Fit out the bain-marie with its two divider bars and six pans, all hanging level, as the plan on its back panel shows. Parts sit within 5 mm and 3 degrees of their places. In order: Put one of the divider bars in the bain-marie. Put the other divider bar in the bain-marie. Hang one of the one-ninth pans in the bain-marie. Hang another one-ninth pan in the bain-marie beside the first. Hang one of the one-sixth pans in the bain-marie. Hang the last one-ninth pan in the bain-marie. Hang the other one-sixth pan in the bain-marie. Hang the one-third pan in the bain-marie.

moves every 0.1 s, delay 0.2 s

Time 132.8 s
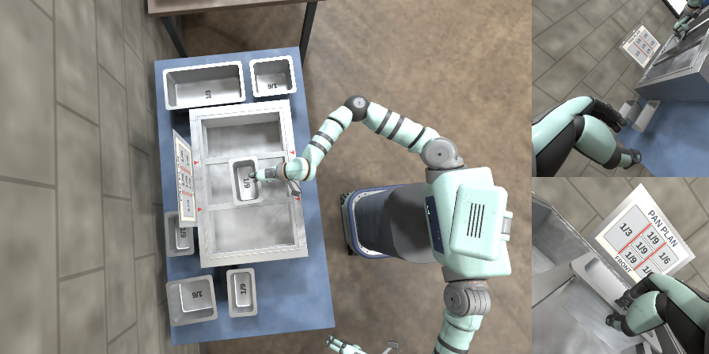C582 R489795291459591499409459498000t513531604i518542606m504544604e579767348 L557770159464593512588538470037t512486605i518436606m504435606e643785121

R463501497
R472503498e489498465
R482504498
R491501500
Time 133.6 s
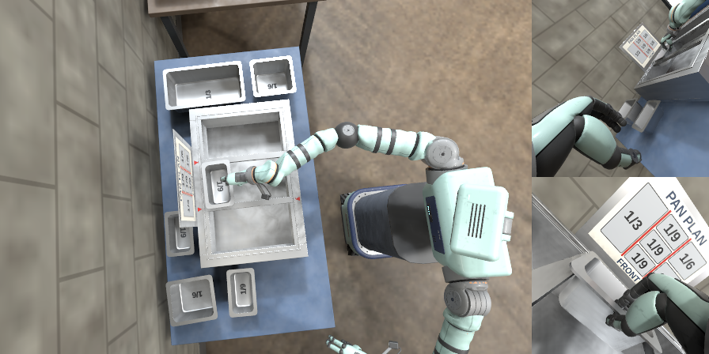C582 R465799288459591499409458498000t513531604i518542606m504544604e571767326 L557770159464593512588538470037t512486605i518436606m504435606e644785121

R501500501501502499500
R501501501502503498500
R501502500502502499500
R501504500t503512496i499494497m500497498
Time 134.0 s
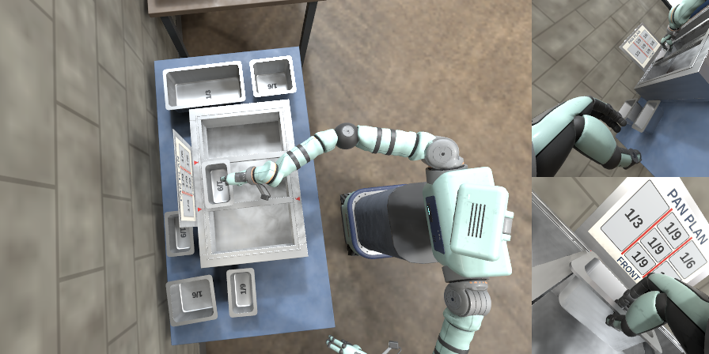C582 R465800289460591501409460499000t513531604i518542606m504544604e570767325 L557770159464593512588538470037t512486605i518436606m504435606e644785121

R502502501500501500500t501504499i500498499m500499499
Rt500499500i500501500m500501500
Rt500499500m500501500
Rt500499499i500502500m500502500
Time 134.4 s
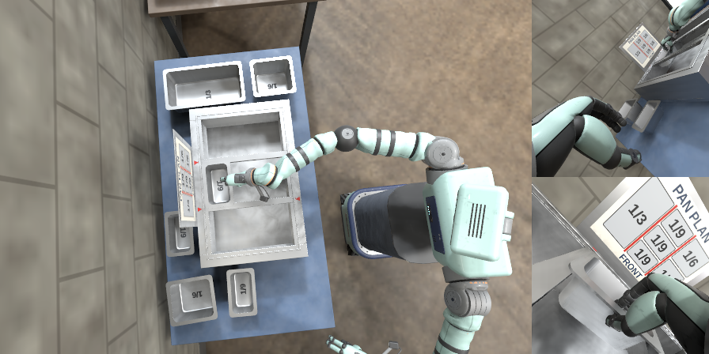C582 R465801289460592503408460500001t513530604i519543606m504544604e570768323 L557770159464593512588538470037t512486605i518436606m504435606e644785121

Rt500499499i500506501m500503500
Rt500495500i500509501m500506501
Rt500488500i501518499m500512501
Ri500517499
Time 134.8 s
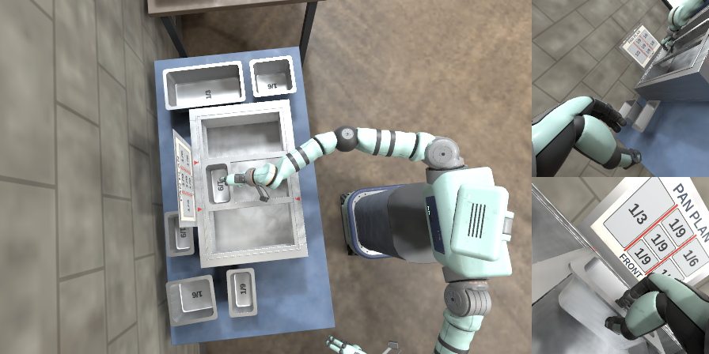C582 R465801289460592503408460500006t513527604i518544606m504547604e570768323 L557770159464593512588538470037t512486605i518436606m504435606e644785121

Rt500495500i499510498
Rt500501500m499503500
hold
Rt500499500i500502500m500504500
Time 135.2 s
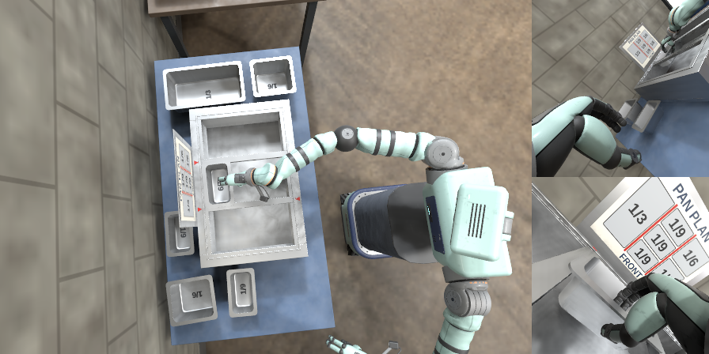C582 R465801289460592503408460500028t513519604i518560605m504559605e570768323 L557770159464593512588538470037t512486605i518436606m504435606e644785121

R503497501t500496500i500503500m500504500
R505495501i500503500
R506493501
R506490501
R505483501
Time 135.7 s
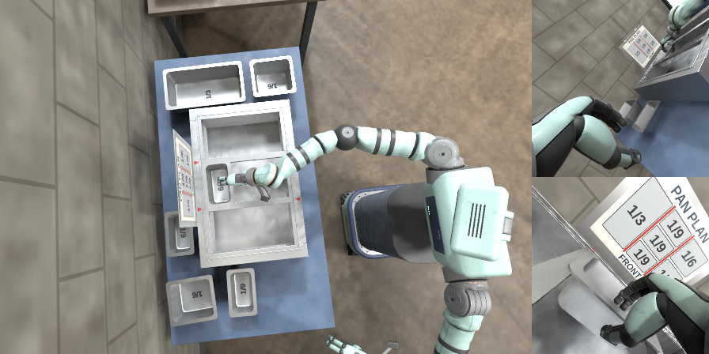C582 R466800289460592503408460500034t513516604i518563605m503563605e570768324 L557770159464593512588538470037t512486605i518436606m504435606e644785121

R503475501
R502466500
R503461500
R503463501
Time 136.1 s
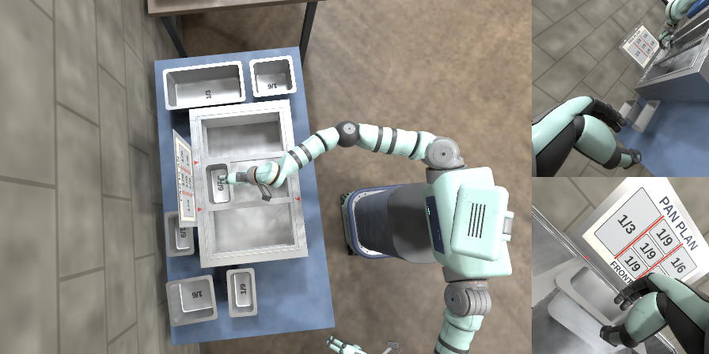C582 R467792289460592503408460500035t513515604i518563605m503563605e570765326 L557770159464593512588538470037t512486605i518436606m504435606e644785121

R502471501
R502484501
hold
hold
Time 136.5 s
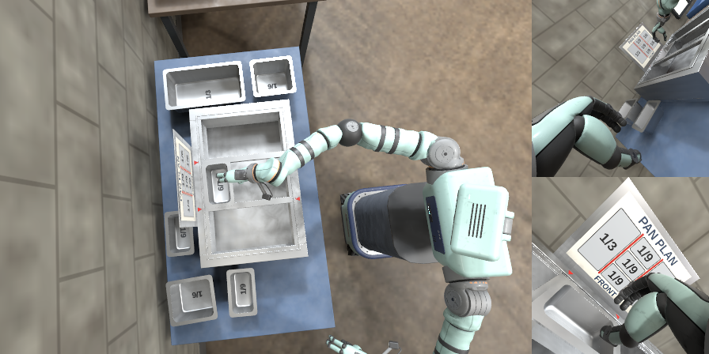C582 R467778288460592503408460500035t513515604i518563605m503563605e570758326 L557770159464593512588538470037t512486605i518436606m504435606e644785121

hold
hold
hold
R502498502
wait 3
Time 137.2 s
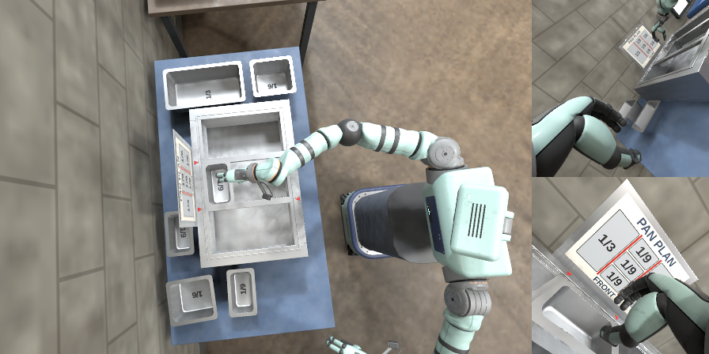C582 R467778289460592503408460500035t513515604i518563605m503563605e570758326 L557770159464593512588538470037t512486605i518436606m504435606e644785121

hold
Re498510494
Re498519491
R501499501e498521488
Re499519487
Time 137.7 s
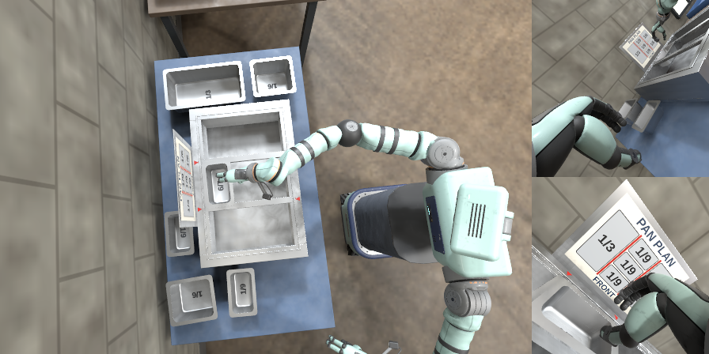C582 R468778289460592503408460500035t513515604i518563605m503563605e570759325 L557770159464593512588538470037t512486605i518436606m504435606e644785121

Re499517486
Re500517485
hold
Re500505493
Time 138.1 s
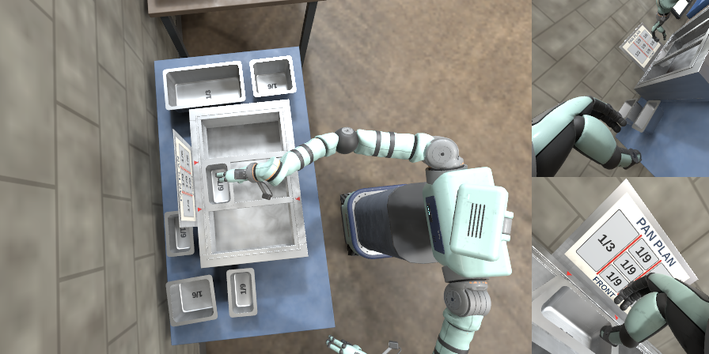C582 R467778289461592502408461500035t513515604i518563605m503563605e570768321 L557770159464593512588538470037t512486605i518436606m504435606e644785121

R502498501
R502499501
hold
R502498501t500499500i500501500m500502500 L500499501
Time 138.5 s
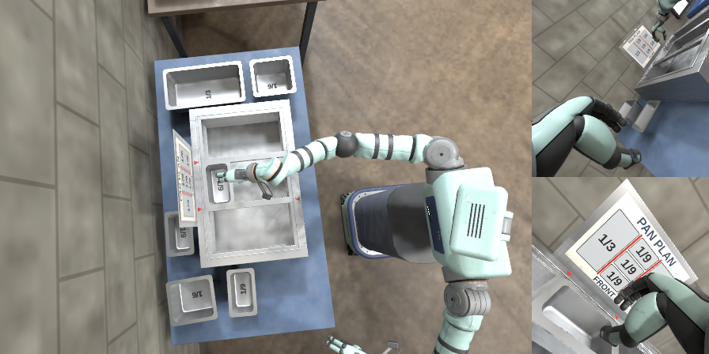C582 R467778289460592503408460500035t513515604i518563605m503563605e570771319 L557770159464593512588538470037t512486605i518436606m504435606e644785121

R512497506500497500500 L490501507500497501500
R525496512499494500500 L476505514500494502500
R535496519499493499500 L464508520500493503500e466507513
R542495523500491499500 L456510523500491504500e458513520
R545494523500490499500 L453510525500490505500e455515525
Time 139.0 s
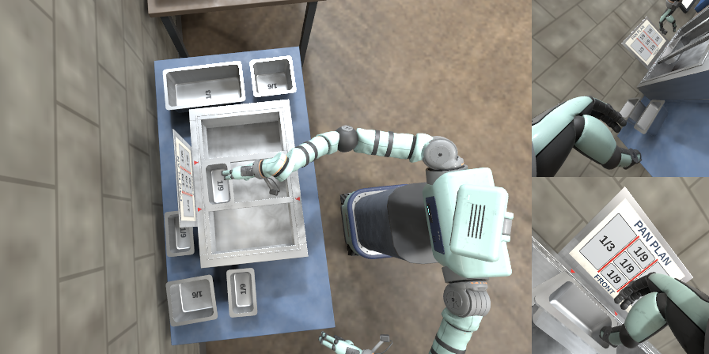C582 R474777292460592500408460496037t513515604i518564605m503565605e571775325 L550773162462592510589539475037t512486605i518436606m504435606e639785122

R546494523499490499500 L453510525501490505500e456516529
R546493523499490499500 L453511525501490505500
R546493522500489498500 L453511525500490505500
R547494522500489498500 L453513525500489506500
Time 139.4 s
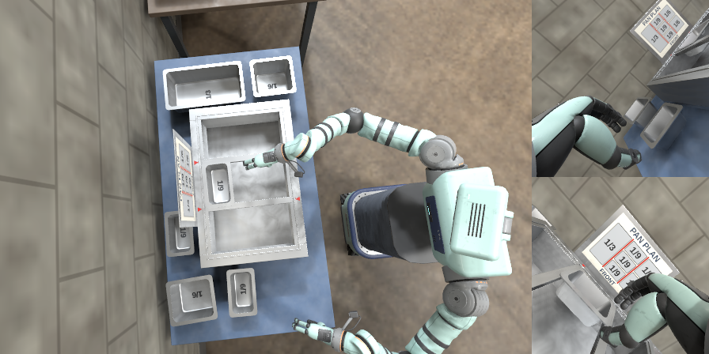C582 R493775301461592494410460483037t513515604i518564605m503565605e580783344 L528778172456590505589544488037t512486605i518435606m504435606e621790132

R546494523499490499500 L454516524500488506500
R546494522499490498500 L456522522500490505500
R546493522500489498500e533499530 L459528518500493504500
R546493521500489499500e535500527 L467537511500496503500
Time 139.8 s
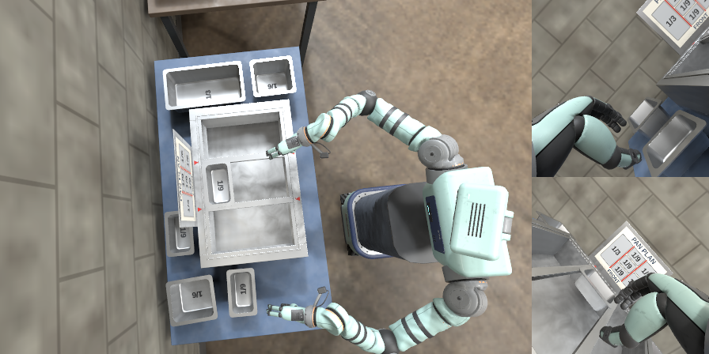C582 R513773311463592488413461470037t513515604i518564605m503565605e594784361 L507785183450587498586550503037t512486605i518435606m504435606e606795148

R546494521500490499500e536500524 L476545505500498502500
R541494518500491498500e531501518 L483544501
R535494515500492498500 L489538499
R522496509500495499500 L494524499
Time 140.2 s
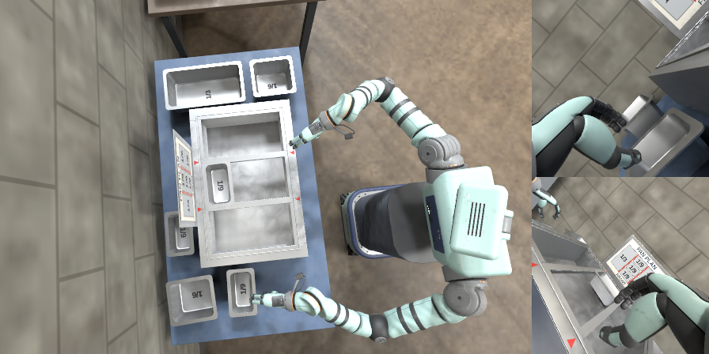C582 R532771320466592483418462457037t513515604i518564605m503565605e610784374 L494802187448585495585552507037t512486605i518435606m504435606e600800159

hold
L501500499
hold
hold
